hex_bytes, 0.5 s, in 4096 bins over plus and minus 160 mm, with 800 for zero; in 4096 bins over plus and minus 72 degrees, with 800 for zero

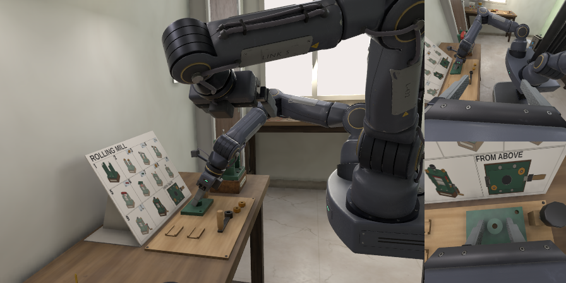R -73 427 1124, -49 86 15, 28 0 96, 46. L 56 70 656, 39 47 79, 90 -2 -43, 110. Base. Camera 459, -1 19 98, 100 5 0

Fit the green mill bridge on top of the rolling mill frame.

7FD80180C7FF7FC7FFC42800800800800800800000800800800
